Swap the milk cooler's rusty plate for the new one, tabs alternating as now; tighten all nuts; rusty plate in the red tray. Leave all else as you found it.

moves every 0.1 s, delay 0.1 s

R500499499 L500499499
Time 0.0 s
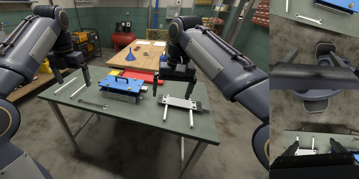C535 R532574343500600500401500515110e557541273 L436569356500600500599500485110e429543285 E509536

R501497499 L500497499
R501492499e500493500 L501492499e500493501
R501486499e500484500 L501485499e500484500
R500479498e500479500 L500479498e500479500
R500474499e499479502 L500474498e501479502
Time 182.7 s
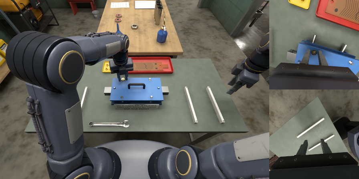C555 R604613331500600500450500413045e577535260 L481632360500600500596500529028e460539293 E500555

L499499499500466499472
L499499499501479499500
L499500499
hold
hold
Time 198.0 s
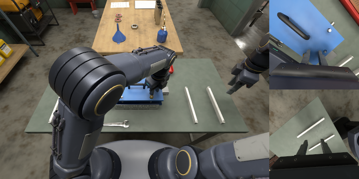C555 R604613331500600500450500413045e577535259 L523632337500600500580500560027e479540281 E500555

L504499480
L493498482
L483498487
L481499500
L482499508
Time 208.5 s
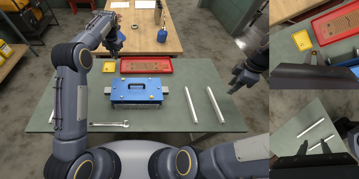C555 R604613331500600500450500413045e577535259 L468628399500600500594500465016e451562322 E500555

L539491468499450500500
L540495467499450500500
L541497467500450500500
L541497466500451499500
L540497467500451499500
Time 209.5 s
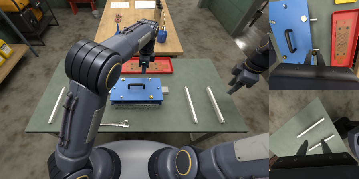C555 R604613331500600500450500413045e577535260 L512623365500600500508500600016e478547296 E500555

L507498493500490499500
hold
hold
L499500498500500500500
hold
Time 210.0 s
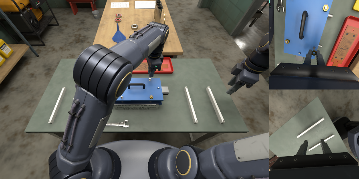C555 R604613331500600500450500413045e577535260 L518622360500600500483500598016e482546292 E500555

hold
hold
hold
L499507499
L499514499
L499514500
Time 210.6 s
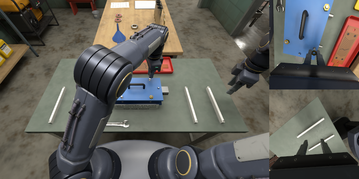C555 R604613331500600500450500413045e577535260 L518625360500600500483500598016e482547293 E500555

L499510499
L499506499
L499504499
L499504499
L499504499
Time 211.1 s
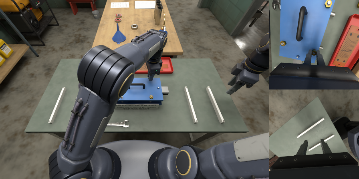C555 R604613331500600500450500413045e577535260 L518630360500600500483500598016e483548293 E500555

L499504499
L499505499500504500500
L499502499500523500500
L499500499500544500500
L499500499500554500500
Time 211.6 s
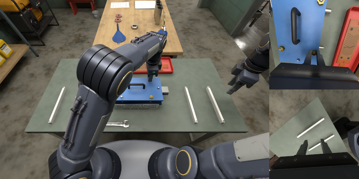C555 R604613331500600500450500413045e577535260 L518632360500600500506500600016e482548295 E500555

L500500498500556500500
L500500498500556500500
L499500498500555500500
L499500498500555500500
L499500498500555500500
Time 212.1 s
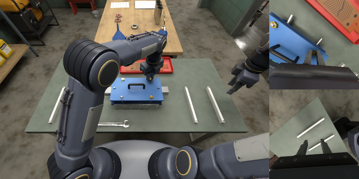C555 R604613331500600500450500413045e577535260 L518632360500600500589500545016e474547300 E500555

L499500498500556500500
L499500498500555500500
L499500498500556500500
L499500498500557500500
L499500498500555500500
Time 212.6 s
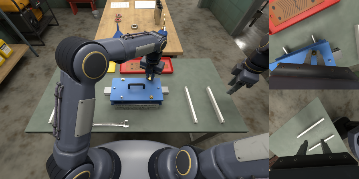C555 R604613331500600500450500413045e577535260 L518632360500600500584500445016e467548305 E500555

L499500498500552500500
L499498498500532500500
L499496498
L499495498500501500500
L499495498500500500500
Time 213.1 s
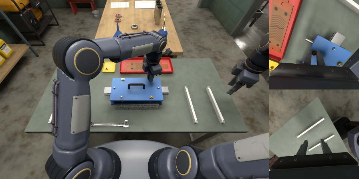C555 R604613331500600500450500413045e577535259 L518632360500600500538500407016e463550308 E500555

hold
hold
L499499499500500500500
hold
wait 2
L499499499500500500500
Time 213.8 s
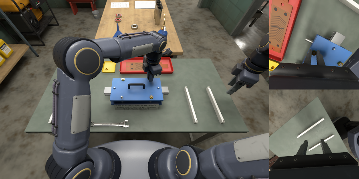C555 R604613331500600500450500413045e577535260 L518632360500600500537500407016e463550309 E500555

hold
hold
hold
L499499499500500500512
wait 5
L499500499
L499501499
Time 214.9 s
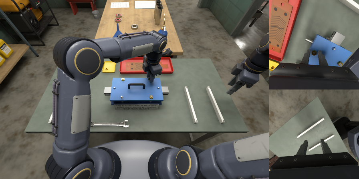C555 R604613331500600500450500413045e577535260 L518632360500600500537500407028e463550309 E500555

L499502499500499500500
L498501502
L495500504
L488499502
L484499500
